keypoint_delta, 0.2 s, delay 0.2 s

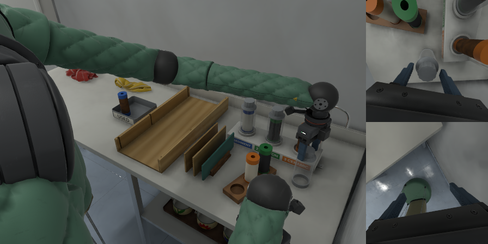R 144 673 391, 0 100 0, 57 0 -82, 110. L 376 659 733, 0 100 0, 80 0 60, 66. Base. Camera 804, -3 58 82, 100 6 0

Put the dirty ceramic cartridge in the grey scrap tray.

R500500500 L502463509499500501501500499 B500500500
